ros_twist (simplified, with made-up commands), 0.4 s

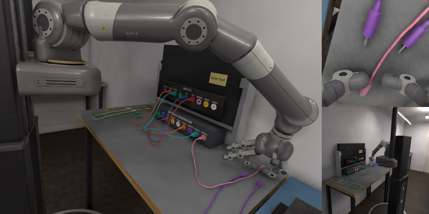R 719 -291 11, 13 26 -96, -59 80 14, 17, tips 0 -21 158, 30 125 157, 0 19 160, -30 125 157. Base. Camera 93 -637 391, 43 85 -28, 90 -42 11

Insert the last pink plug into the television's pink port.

twist: {linear: {x: 0.002, y: -0.001, z: -0.011}, angular: {x: 0.00, y: 0.00, z: 0.00}}
gripper: {position: 0.015}
thumb: {thumb_x: 0.000, thumb_y: 0.006, thumb_z: 0.001}
index: {index_x: 0.000, index_y: 0.000, index_z: 0.000}
middle: {middle_x: 0.000, middle_y: -0.008, middle_z: 0.000}
ring: {ring_x: 0.000, ring_y: 0.000, ring_z: 0.000}
cmd_vel: {linear: {x: 0.000, y: 0.000}, angular: {z: 0.000}}
